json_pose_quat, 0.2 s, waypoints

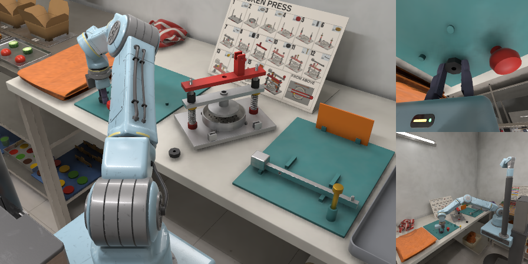R 450 540 877, 1 1 -100, -43 -90 -1, 29. Base. Camera -248 -421 1580, 62 51 -59, 63 -78 -2
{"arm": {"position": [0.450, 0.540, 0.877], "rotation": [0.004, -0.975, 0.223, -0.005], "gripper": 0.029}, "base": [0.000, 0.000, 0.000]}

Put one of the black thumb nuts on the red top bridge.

{"arm": {"position": [0.450, 0.539, 0.893], "gripper": 0.000}}
